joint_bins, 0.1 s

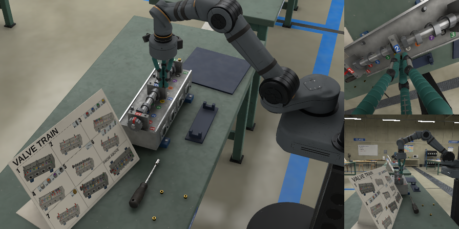R joints -39 49 40 74 -22 78 131, 613 23 174, 0 0 -100, 30 -95 0, 9. Torso joints 756. Base. Camera 58 1404 1320, 27 -70 -66, -93 -36 1

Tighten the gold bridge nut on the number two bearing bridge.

128 128 128 128 128 128 128 0 128 128 128 128
